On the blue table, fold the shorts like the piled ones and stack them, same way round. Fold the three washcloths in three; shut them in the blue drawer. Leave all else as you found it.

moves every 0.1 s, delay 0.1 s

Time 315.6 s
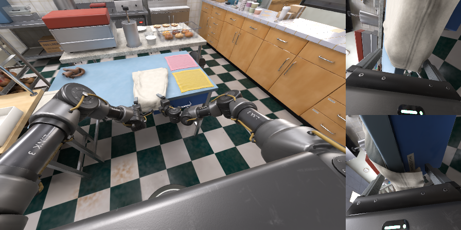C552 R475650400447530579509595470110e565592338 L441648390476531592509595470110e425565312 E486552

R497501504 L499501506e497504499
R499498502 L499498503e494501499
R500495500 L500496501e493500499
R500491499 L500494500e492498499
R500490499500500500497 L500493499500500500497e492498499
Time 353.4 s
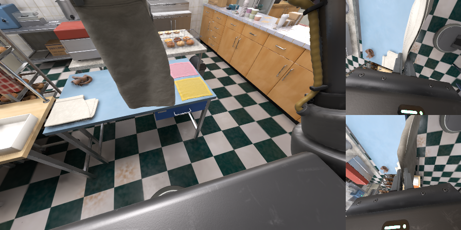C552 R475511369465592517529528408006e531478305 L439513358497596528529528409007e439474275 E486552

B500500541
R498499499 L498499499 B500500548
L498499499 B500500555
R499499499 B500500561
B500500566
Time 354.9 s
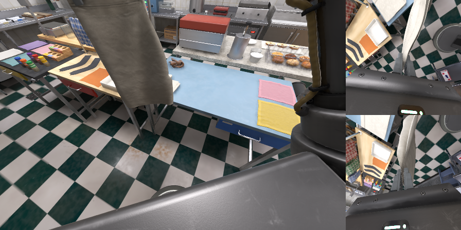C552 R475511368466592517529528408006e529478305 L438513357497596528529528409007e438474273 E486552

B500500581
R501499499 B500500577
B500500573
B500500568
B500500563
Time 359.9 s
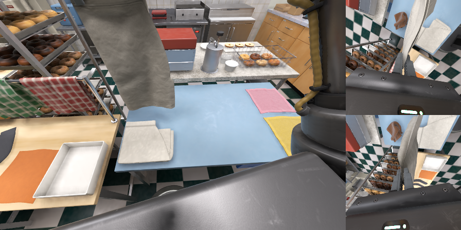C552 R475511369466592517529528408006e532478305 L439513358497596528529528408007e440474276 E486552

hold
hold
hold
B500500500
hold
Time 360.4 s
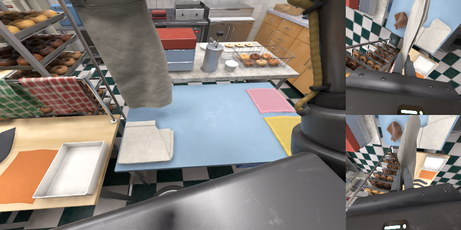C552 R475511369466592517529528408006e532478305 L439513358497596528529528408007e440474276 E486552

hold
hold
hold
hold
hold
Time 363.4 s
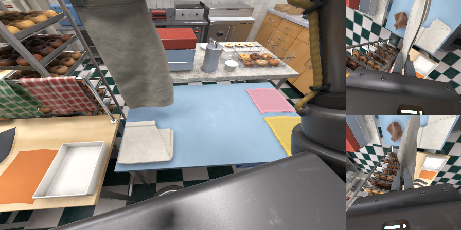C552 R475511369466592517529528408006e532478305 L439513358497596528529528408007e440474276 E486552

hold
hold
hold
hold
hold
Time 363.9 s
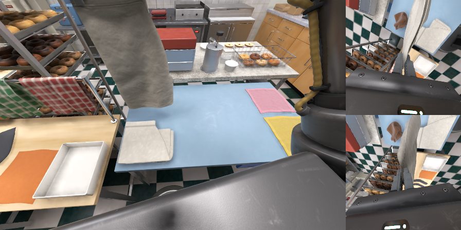C552 R475511369466592517529528408006e532478305 L439513358497596528529528408007e440474276 E486552

hold
hold
hold
hold
hold
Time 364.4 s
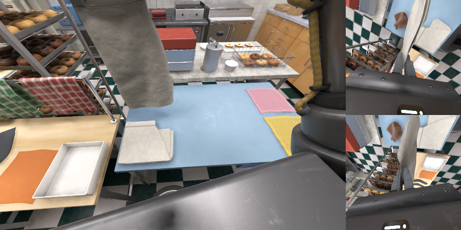C552 R475511369466592517529528408006e532478305 L439513358497596528529528408007e440474276 E486552

hold
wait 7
R500500499 L500500499
R500505499e500505500 L500505499e500505500
R500513500e500514500 L500513499e500514500
R500522500e501521501 L500522500e499522500
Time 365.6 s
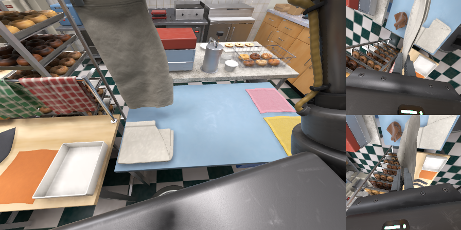C552 R475512369466592517529528408006e532479305 L439513358497596528529528408007e440475276 E486552

R501528500e504524502 L500528501e496523500
R501528500e504524503 L500528500e495523500
R501525500e502523501 L500526499e497523500
R500521499e500523499 L500522499e500523500
R500518498e498522497 L500519499e503523500
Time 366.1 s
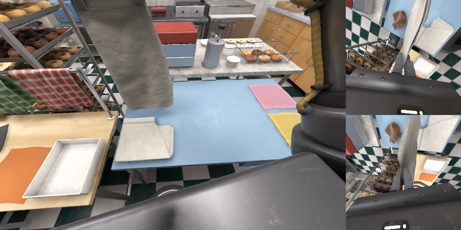C552 R475513369466592517528527408006e534479306 L439515358497596528529528408007e439475275 E486552

R500512498e494520496 L500513499e507520500
Re496511497
hold
hold
hold
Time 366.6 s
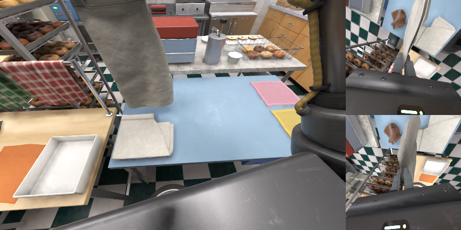C552 R475511368466592517529528408006e532478305 L439513358497596528529528408007e440474275 E486552

hold
hold
hold
R499501496500501500500 L498501497500501500500
R497503492500503500500 L496502495500503500500
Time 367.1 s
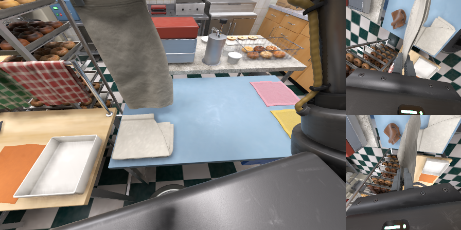C552 R475512368466592517528528408006e532478305 L439514358497596528529528408007e440474275 E486552

R496503489500504500500e510495498 L495503494500504500500
R495503489500504500500e511494497 L494503494500504500500
R496503489500503500500 L495503494500503500500
R496503490500503500500 L496503494500503500500
R497503490500504500500 L496504494500504500500
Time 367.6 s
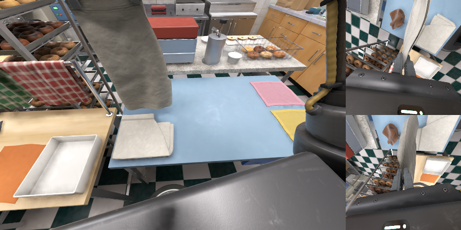C552 R473513364467592519523527407006e537476304 L437515355499596528523528407007e433472273 E486552

R496503490500504500500 L495504494500504500500
R495503489500503500500 L494504494500504500500
R495503489500503500500e508496498 L494503494500503500500
R496504489500504500500e509495498 L495503494500503500500
R497503490500504500500e507496498 L496503494500503500500
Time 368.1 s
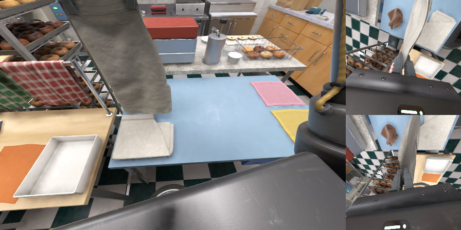C552 R471515359468592521518527405006e540474304 L434517353501596528518528406007e426471270 E486552

R497503490500504500500e504499500 L496504494500504500500
R496503490500503500500e503500499 L495504495500504500500
R495504490500503500500e503499499 L494503495500504500500
R495504490500503500500e503498497 L494503494500503500500
R496503490500504500500e503497496 L495503494500503500500
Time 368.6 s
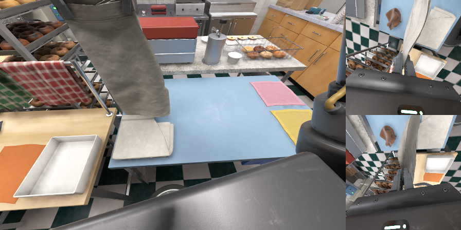C552 R469517354469592523512527405006e541473303 L432519350502596528512528405007e420470267 E486552

R496503489500504500500e502497496 L496504494500504500500
R496503489500504500500e502498497 L496503494500504501500
R496503490500503500500 L495503494500503500500
R498502494500502500500 L497502496500502500500
hold
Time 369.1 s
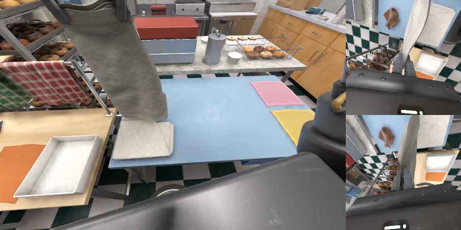C552 R467519350471592524507527404006e542473302 L429521347504596528507528404007e415470265 E486552

L500500500
R501499500
hold
hold
hold
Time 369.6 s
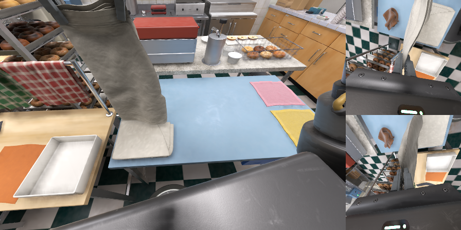C552 R467519350471592525506527404006e542473302 L429521347504596528506528404007e415470265 E486552

hold
hold
hold
hold
hold
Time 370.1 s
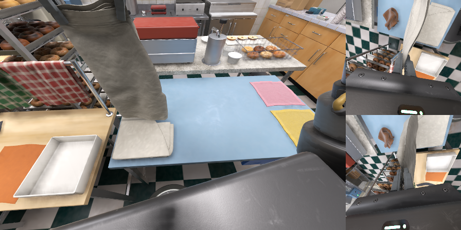C552 R467519350471592525506527404006e542473302 L429521347504596528506528404007e415470265 E486552

hold
hold
hold
hold
hold
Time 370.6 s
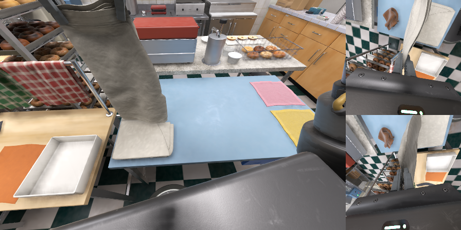C552 R467519350471592525506527404006e542473302 L429521347504596528506528404007e415470265 E486552

hold
hold
hold
hold
hold
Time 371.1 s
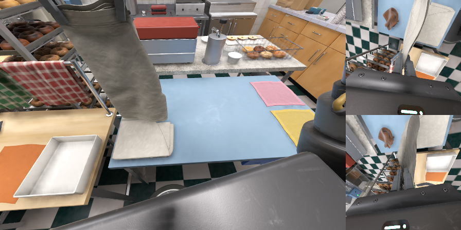C552 R467519350471592525506527404006e542473302 L429521347504596528506528404007e415470265 E486552

hold
hold
hold
hold
hold
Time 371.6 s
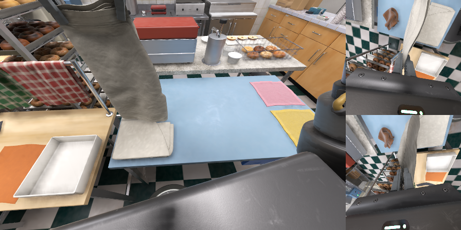C552 R467519350471592525506527404006e542473302 L429521347504596528506528404007e415470265 E486552

hold
hold
R501503497 L501503497
R501507494 L501507495
R501509492 L501510493
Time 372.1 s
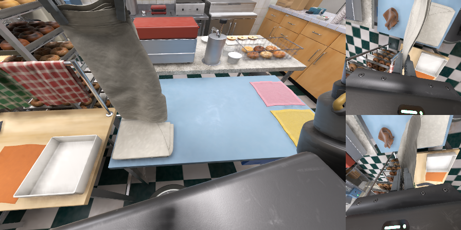C552 R467521349471592525506527404006e543473303 L429522347503596528506528404007e414470264 E486552

R501510492 L501511492
R501510490 L501511490
R501511489 L501511489499500500500
R501511487499500500500 L501511487
R502512486 L502511486499500500500
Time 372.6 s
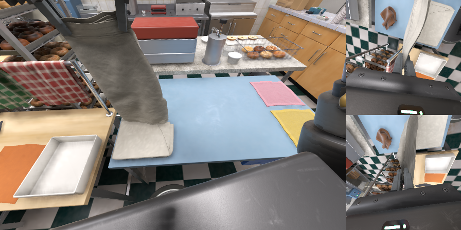C552 R467526345471592525506528404006e547474306 L430527343503596527506527404007e407471262 E486552

R502511486 L502512485
R502512485499500500500 L501511486499500500500
R501511486 L501511486
R501511487498500500500 L501511487499500500500
R501511488 L501512487499500500500
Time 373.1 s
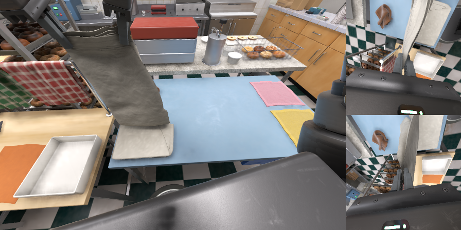C552 R468531338471593523506526404006e550475309 L430533336503596526506526404007e401473259 E486552

R501511488 L501511488
R501511488499500500500 L501511488499500500500
R501511488 L501511488498500500500
R501511488499500500500 L501511488
R501511489499500500500 L501511489
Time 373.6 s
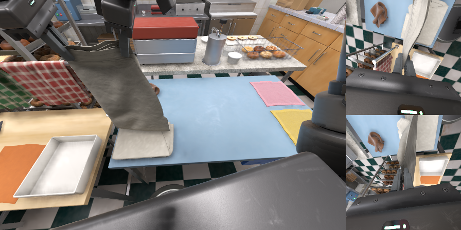C552 R468537332471593522506524403006e551477311 L431539330503597524506524403007e396474258 E486552

R501510489499500500500 L501511488499500500500
R501511488498500500500 L501511488
R501512487e502502502 L500512488498500499500
R502512488 L500512488
R501511488499500500500 L501513487498500500500
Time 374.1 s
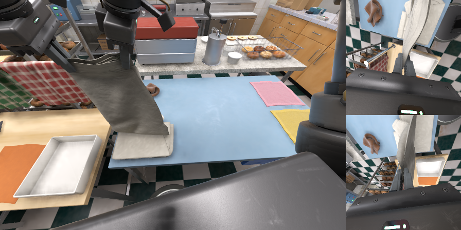C552 R469543326471594520506522403006e552478313 L431545324504597522507522403007e392476256 E486552

R501512487 L501512486
R501512486498500500500 L501512487498501500500
R501512487 L501512487
R501512487498500500500 L501513487
R501513487 L501513486499500500500
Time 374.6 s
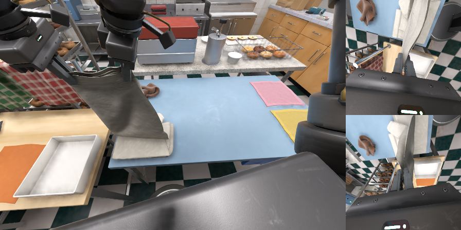C552 R469549321471594518506520402006e552480315 L431551319504598520506520402007e388478255 E486552

R501512486 L501512487498500500500
R501512486499500500500 L501512487
R502513487498500499500 L501512487
R501512488 L501512487499500500500
R500507492499500500500 L500508492
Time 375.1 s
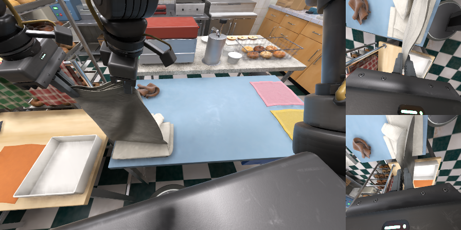C552 R470556314472595516506518402006e550482317 L432557312504598518506518402007e384480255 E486552

R500502496
L501500499
hold
hold
hold
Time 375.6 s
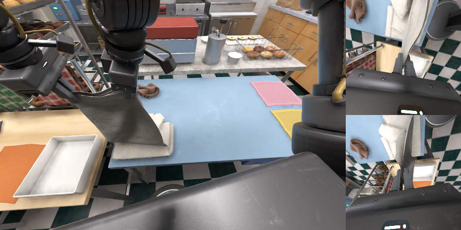C552 R470556313471595515506518402006e550482317 L432558311504598518506518402007e384481255 E486552

R500500500
R500500501 L500500501
L500500501
hold
hold
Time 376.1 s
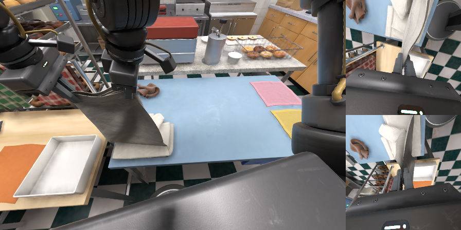C552 R470557313471595515506518402006e550483317 L432559311504598518506518402007e384481255 E486552

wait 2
R501491506 L500491506
R501483512501500500500 L500482512501500500500
R501476516502500500500 L501475517502500500500
R501476516503500500500e505489488 L501476517502500500500
R500476516e504489488 L500476517502500500500
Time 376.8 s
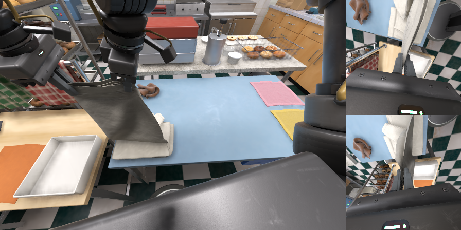C552 R470550318471594516506519402006e552480315 L432552316504598519506519402007e387478255 E486552

R500477516502500500500 L500476516502500500500
R500477516502500500500 L500476516503500500500e515489498
R501477517503500500500 L501477517
R501478517503500500500 L501477516503500501500
R501479517 L501478516
